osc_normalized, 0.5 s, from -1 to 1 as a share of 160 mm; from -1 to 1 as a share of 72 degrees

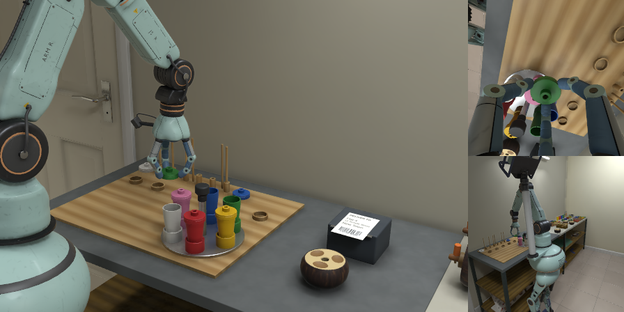R 395 -58 154, -5 6 -100, 99 -14 -6, 45, tips 0 -31 146, 26 15 146, -27 16 146. Base. Camera -617 -914 683, 79 51 -35, 55 -84 1

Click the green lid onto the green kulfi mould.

[0.153, -0.675, 0.216, 0.012, 0.019, 0.001, 0.58, 0.000, 0.000, 0.000, 0.000, 0.000, 0.000, -0.004, -0.012, -0.003, 0.000, 0.000, 0.000]
